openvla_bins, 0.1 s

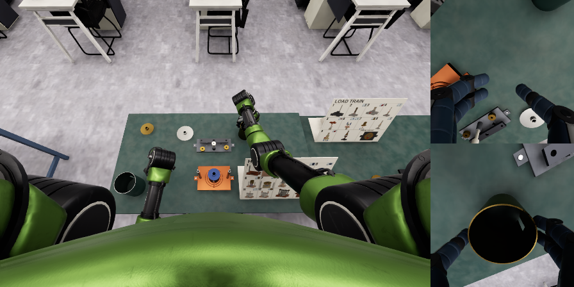R 195 -99 999, 0 41 91, -92 -36 16, 83, tips 0 -50 146, 12 49 146, -12 49 146. L -242 105 815, 0 41 91, -74 -62 27, 37, tips 0 28 145, 12 -26 146, -12 -27 147. Base. Head 0 66. Camera 968, 0 -41 -91

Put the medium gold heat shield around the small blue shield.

128 128 128 128 128 128 129 128 132 127 128 124 127 128 123 127 128 128 128 128 128 128 74 128 128 128 128 128 128 128 128 128 128 128 128 128 128
